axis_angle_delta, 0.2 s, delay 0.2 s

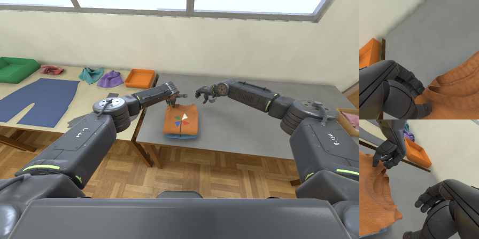R 651 -129 936, 10 10 -99, 74 66 14, 41, tips 12 12 104, 18 66 105, 3 66 105, -10 67 102, -23 68 92. L 658 41 876, -14 -2 -99, -98 -13 14, 15, tips 13 -25 104, 17 -52 105, 4 -54 105, -11 -52 102, -23 -53 92. Base. Head 0 54. Camera 128 -1 1461, 58 0 -82, 0 -100 0

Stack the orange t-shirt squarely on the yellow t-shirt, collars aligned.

right position: 0.0 0.0 0.0; gripper: 4.2; thumb: 0.0 0.0 0.0; index: 0.0 0.0 0.0; middle: 0.0 0.0 0.0; ring: 0.0 0.0 0.0; little: 0.0 0.0 0.0
left position: -0.5 -0.1 0.0; rotation: 0.07 1.00 0.01 1.7; gripper: 0.2; thumb: -0.1 -0.6 0.0; index: 0.0 0.8 0.0; middle: 0.0 0.8 0.0; ring: 0.0 0.9 0.0; little: 0.0 0.9 0.0
